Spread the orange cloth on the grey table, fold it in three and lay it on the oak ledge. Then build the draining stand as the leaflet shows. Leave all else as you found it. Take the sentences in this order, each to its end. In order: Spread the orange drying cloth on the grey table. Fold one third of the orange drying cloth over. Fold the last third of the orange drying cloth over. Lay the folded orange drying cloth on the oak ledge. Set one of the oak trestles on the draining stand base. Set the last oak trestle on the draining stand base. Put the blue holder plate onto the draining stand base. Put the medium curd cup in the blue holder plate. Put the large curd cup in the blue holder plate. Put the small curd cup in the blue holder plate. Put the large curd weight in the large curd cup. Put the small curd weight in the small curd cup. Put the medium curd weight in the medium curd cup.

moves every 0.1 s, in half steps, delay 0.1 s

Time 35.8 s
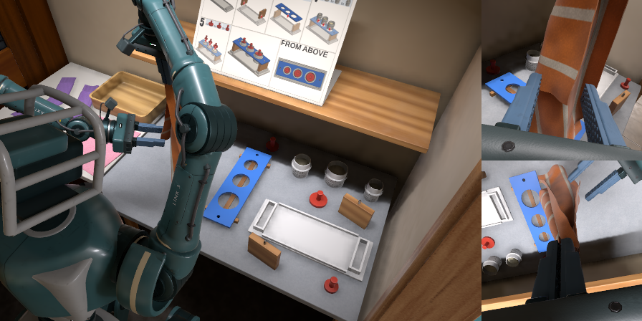C547 R460632437504599509412500547002e486609371 L452681442598518507507500400042e333635444

hold
hold
hold
hold
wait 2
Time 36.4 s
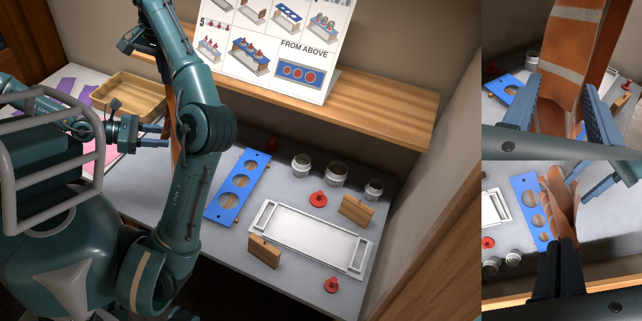C547 R460632437504599509412500547002e486609371 L454682442598518507507500400042e335635445

hold
L502500499500500500460
L503500501500500500460
L503500501500500500460
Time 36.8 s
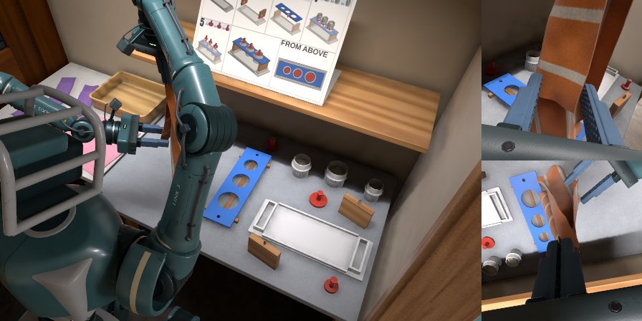C547 R460632437504599509412500547002e486609371 L454682442598518507507500400031e335635445

hold
hold
hold
hold
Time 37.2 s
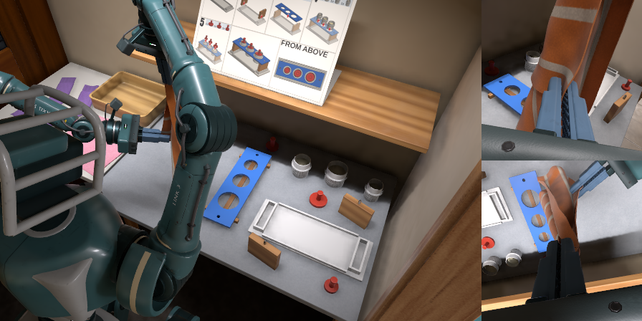C547 R460632437504599509412500547002e486609371 L455682442598518507507500400002e336635445

hold
hold
hold
hold
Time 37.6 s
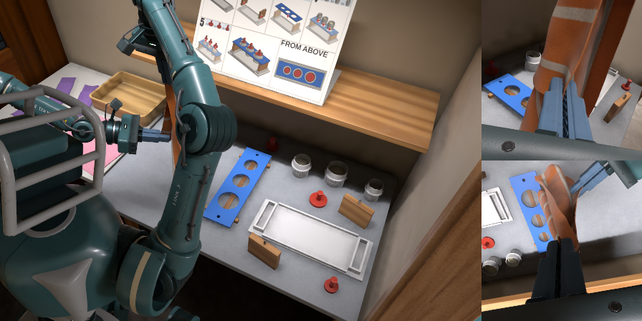C547 R460632437504599509412500547002e486609371 L455682442598518507507500400002e336635445

hold
hold
hold
hold
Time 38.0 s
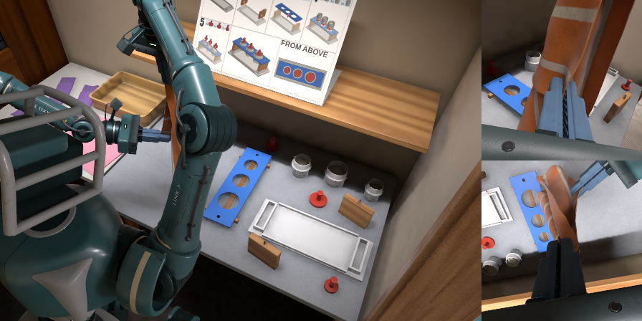C547 R460632437504599509412500547002e486609371 L455682442598518507507500400002e336635445

hold
hold
hold
hold
